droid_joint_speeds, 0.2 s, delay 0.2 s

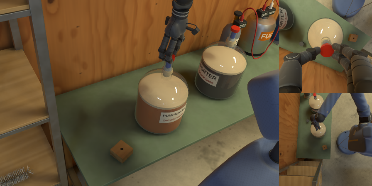R joints 143 23 -118 110 -67 44 52, 649 -46 1083, -1 2 -100, -54 84 2, 30, tips 0 -25 176, 15 27 177, -15 28 177. Torso joints 488. Camera -181 530 1844, 62 -34 -71, -40 -91 9

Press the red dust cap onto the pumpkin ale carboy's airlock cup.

[-0.03, 0.00, 0.00, 0.01, 0.01, -0.03, 0.01, 0.90, 0.000, 0.000, 0.000, 0.000, 0.000, 0.000, 0.000, 0.000, 0.000, -0.002]
